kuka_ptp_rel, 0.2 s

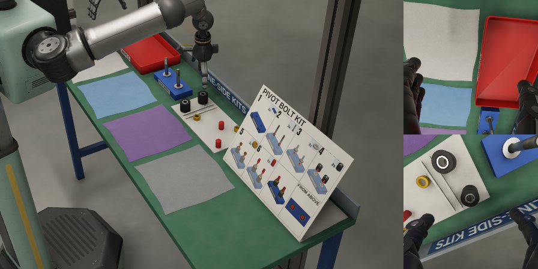R joints 109 26 -127 74 -66 24 84, 640 -240 130, 0 1 -100, 58 81 1, 105, tips 0 -61 145, 23 102 129, 0 61 147, -23 103 129. L joints 121 36 -127 84 -75 26 -58, 597 302 221, -1 0 -100, 98 -20 -1, 126, tips 0 76 145, 23 -74 147, 0 -74 147, -23 -74 147. Torso joints 744. Base. Camera -494 -1448 1224, 52 56 -64, 73 -68 0

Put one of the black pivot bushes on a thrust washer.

R: PTP_REL {A1 -0.98, A2 -0.02, A3 -0.03, A4 -0.37, A5 0.60, A6 -0.56, A7 -0.06}
R: GRIP(90.0)
R: SET_thumb({thumb_x 0.0, thumb_y 2.8, thumb_z 0.0})
R: SET_middle({middle_x 0.0, middle_y -7.0, middle_z -0.1})
